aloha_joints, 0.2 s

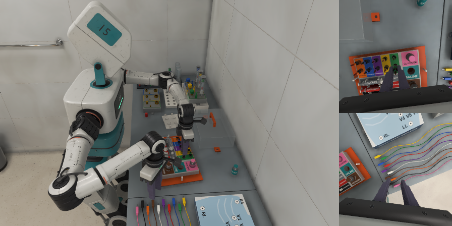R joints 126 83 -112 122 -79 100 -116, 341 -379 168, 0 0 -100, -43 -90 0, 39. L joints 89 1 -90 74 -92 90 -93, 467 -55 79, 1 1 -100, 24 -97 -1, 15. Torso joints 343. Base. Camera 398 -1009 994, -1 82 -58, 100 3 2
[1.549, 0.011, -1.570, 1.290, -1.599, 1.571, -1.625, 0.12, 2.201, 1.457, -1.955, 2.126, -1.383, 1.742, -2.029, 0.30, 0.343, 0.000, 0.000, 0.000]

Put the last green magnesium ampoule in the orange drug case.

[1.549, 0.014, -1.570, 1.294, -1.599, 1.571, -1.624, 0.09, 2.201, 1.457, -1.955, 2.126, -1.383, 1.742, -2.028, 0.30, 0.343, 0.000, 0.000, 0.000]
